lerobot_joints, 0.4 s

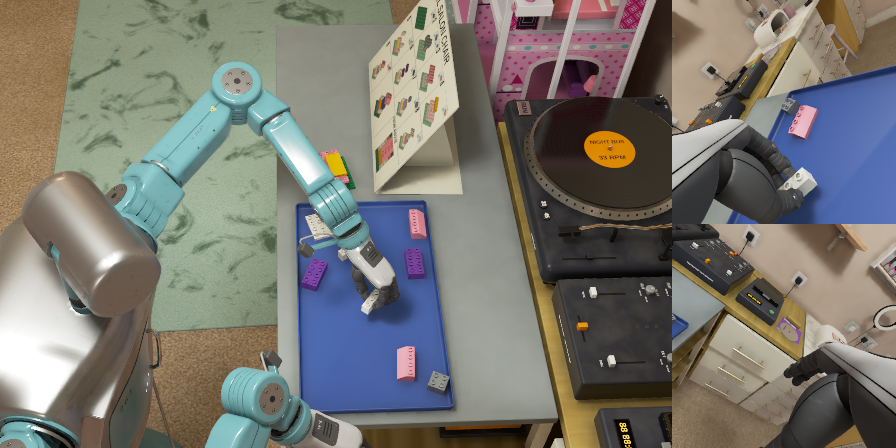R joints 119 37 -73 112 -106 99 -109, 533 -131 249, 0 0 -100, 100 0 0, 96, tips 15 -12 123, 21 106 124, 4 106 125. L joints -42 111 46 118 77 -40 29, 530 291 62, 0 0 -100, -91 42 0, 9, tips 16 -35 124, 21 -59 125, 3 -60 125. Torso joints 180. Base. Camera 614 -685 1500, -10 62 -78, 98 18 2
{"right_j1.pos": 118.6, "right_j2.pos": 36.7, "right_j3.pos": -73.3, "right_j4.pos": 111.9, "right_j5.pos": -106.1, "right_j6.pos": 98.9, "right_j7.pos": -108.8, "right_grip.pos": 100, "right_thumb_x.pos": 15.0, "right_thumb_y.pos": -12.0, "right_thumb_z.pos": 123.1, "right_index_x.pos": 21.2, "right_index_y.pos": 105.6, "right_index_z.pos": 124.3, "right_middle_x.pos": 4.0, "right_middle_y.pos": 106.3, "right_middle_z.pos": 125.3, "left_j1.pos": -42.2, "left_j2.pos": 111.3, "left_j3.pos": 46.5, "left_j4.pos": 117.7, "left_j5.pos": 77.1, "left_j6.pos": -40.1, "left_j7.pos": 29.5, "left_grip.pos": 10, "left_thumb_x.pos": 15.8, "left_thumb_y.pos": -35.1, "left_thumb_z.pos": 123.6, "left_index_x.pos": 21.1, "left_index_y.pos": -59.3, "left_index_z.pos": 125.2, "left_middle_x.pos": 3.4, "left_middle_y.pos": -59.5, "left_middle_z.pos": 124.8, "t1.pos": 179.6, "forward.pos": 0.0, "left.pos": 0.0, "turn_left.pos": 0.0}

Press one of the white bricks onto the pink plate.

{"right_j1.pos": 118.6, "right_j2.pos": 36.7, "right_j3.pos": -73.3, "right_j4.pos": 111.9, "right_j5.pos": -106.1, "right_j6.pos": 98.9, "right_j7.pos": -108.8, "right_grip.pos": 100, "right_thumb_x.pos": 15.0, "right_thumb_y.pos": -12.0, "right_thumb_z.pos": 123.1, "right_index_x.pos": 21.2, "right_index_y.pos": 105.6, "right_index_z.pos": 124.3, "right_middle_x.pos": 4.0, "right_middle_y.pos": 106.3, "right_middle_z.pos": 125.3, "left_j1.pos": -35.8, "left_j2.pos": 95.8, "left_j3.pos": 44.8, "left_j4.pos": 112.0, "left_j5.pos": 98.0, "left_j6.pos": -47.3, "left_j7.pos": -11.2, "left_grip.pos": 0, "left_thumb_x.pos": 19.1, "left_thumb_y.pos": -65.6, "left_thumb_z.pos": 109.4, "left_index_x.pos": 19.8, "left_index_y.pos": -37.5, "left_index_z.pos": 115.6, "left_middle_x.pos": 4.6, "left_middle_y.pos": -48.2, "left_middle_z.pos": 119.8, "t1.pos": 179.6, "forward.pos": 0.0, "left.pos": -0.1, "turn_left.pos": 0.0}
